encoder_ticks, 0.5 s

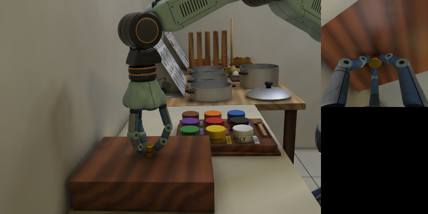R joints -38 48 55 -7 69 -90, 495 404 92, 0 1 -100, -65 76 0, 24, tips 0 -19 146, 18 10 147, -17 10 146. Torso joints 193. Base. Camera 299 1046 367, 23 -93 -27, -97 -23 -6
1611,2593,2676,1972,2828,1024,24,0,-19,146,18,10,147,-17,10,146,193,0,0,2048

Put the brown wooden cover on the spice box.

1613,2511,2720,1973,2864,1018,21,0,11,127,-20,-12,114,19,-11,115,193,0,0,2048
